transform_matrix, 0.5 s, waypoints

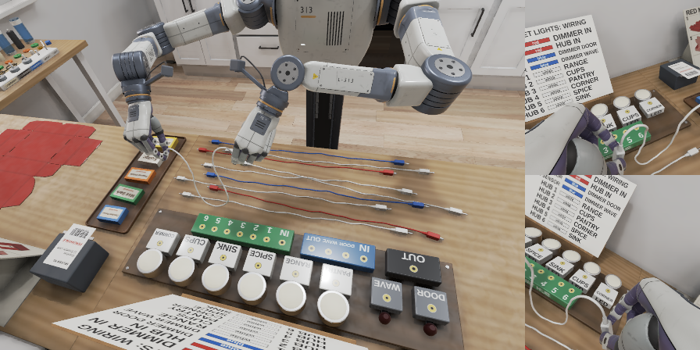R 577 -354 987, 3 24 -97, 100 7 5, 2, tips 15 35 124, 16 59 125, 7 45 63, -10 43 56, -22 41 51. L 576 -144 1001, -2 -46 -89, -100 6 -1, 3, tips 15 -33 124, 16 -57 125, 6 -45 63, -10 -43 56, -22 -41 51. Base. Camera 1011 91 1485, -61 -25 -75, -25 96 -12
right matrix: -0.076 0.997 0.034 0.577 0.968 0.066 0.241 -0.354 0.238 0.051 -0.970 0.987; gripper: 0.002; thumb: 0.015 0.035 0.124; index: 0.016 0.059 0.125; middle: 0.007 0.045 0.063; ring: -0.010 0.043 0.056; little: -0.022 0.041 0.051
left matrix: -0.056 -0.998 -0.018 0.576 -0.885 0.058 -0.462 -0.144 0.462 -0.010 -0.887 1.001; gripper: 0.003; thumb: 0.015 -0.033 0.124; index: 0.016 -0.057 0.125; middle: 0.006 -0.045 0.063; ring: -0.010 -0.043 0.056; little: -0.022 -0.041 0.051
base: 0.000 0.000 0.000

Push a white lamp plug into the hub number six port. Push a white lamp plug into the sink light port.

right matrix: -0.007 1.000 0.012 0.584 0.874 0.001 0.485 -0.388 0.485 0.014 -0.874 0.977; gripper: 0.000; thumb: 0.016 0.043 0.122; index: 0.017 0.051 0.123; ring: -0.010 0.044 0.056; little: -0.021 0.041 0.051
left matrix: -0.018 -0.999 -0.029 0.624 -0.761 0.032 -0.648 -0.232 0.649 0.010 -0.761 0.972; gripper: 0.000; thumb: 0.018 -0.049 0.119; index: 0.018 -0.043 0.120; little: -0.021 -0.041 0.052
